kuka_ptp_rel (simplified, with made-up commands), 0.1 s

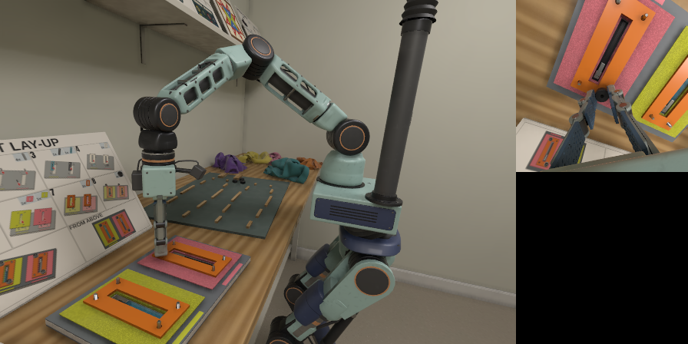R joints -16 52 49 90 -44 59 -141, 395 414 54, 0 1 -100, -62 78 1, 23. Torso joints 335. Base. Camera 47 845 359, 29 -93 -24, -95 -31 6

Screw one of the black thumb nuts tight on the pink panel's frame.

PTP_REL {A1 -1.56, A2 -1.24, A3 -2.56, A4 0.27, A5 1.95, A6 -1.24, A7 10.65}
GRIP(17.1)
